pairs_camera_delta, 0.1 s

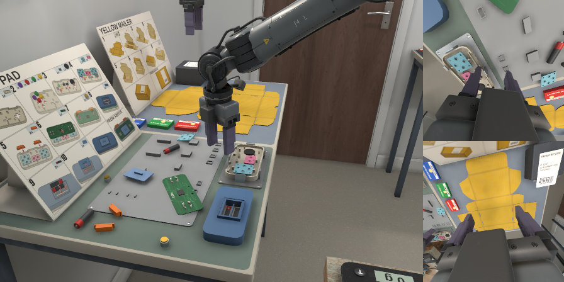R -59 -387 1241, 0 89 45, 24 -44 87, 94. L 23 9 910, 5 87 49, -65 -34 68, 53. Base. Camera 470, 0 -89 -45

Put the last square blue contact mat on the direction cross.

R: position x=-1 y=+0 z=+0 | L: position x=-29 y=-20 z=+39 rotation rx=+1.2 ry=+18.3 rz=+7.0
